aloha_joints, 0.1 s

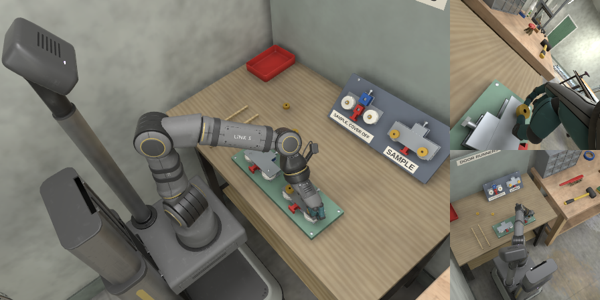R joints 76 -12 45 121 -31 59 86, 314 -234 41, -1 2 -100, -21 -98 -2, 10, tips 14 24 90, 16 55 91, 6 38 53. Torso joints 388. Base. Camera -17 -550 891, 25 58 -77, 80 -57 -17
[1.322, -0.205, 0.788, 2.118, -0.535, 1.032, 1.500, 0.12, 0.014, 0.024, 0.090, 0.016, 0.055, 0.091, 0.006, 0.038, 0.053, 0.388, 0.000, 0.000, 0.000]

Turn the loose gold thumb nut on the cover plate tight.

[1.326, 0.125, 0.935, 1.890, -0.684, 1.495, 2.131, 0.00, 0.018, 0.038, 0.084, 0.017, 0.040, 0.084, 0.006, 0.038, 0.053, 0.387, 0.000, 0.000, 0.000]
